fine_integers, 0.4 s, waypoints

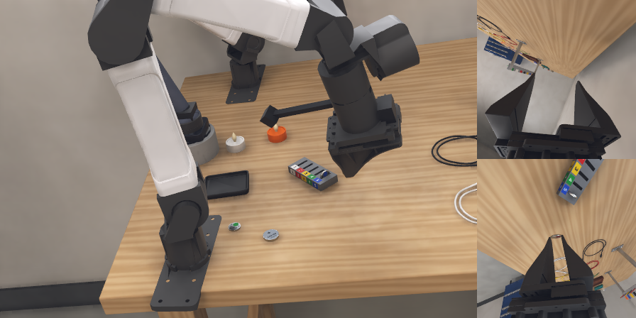R 305 -184 68, 20 22 -96, 6 97 23, 19. L 285 330 122, 81 -27 -52, 18 96 -22, 75. Camera 352 -939 573, -23 82 -52, 97 16 -19
30464,-18414,6848,1164,29282,3351,1898,28479,33041,12187,656,21390,-3447,7500

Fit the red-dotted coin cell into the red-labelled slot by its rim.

26712,-13924,7421,5993,31776,3810,1714,28479,33041,12187,656,21390,-3447,7500
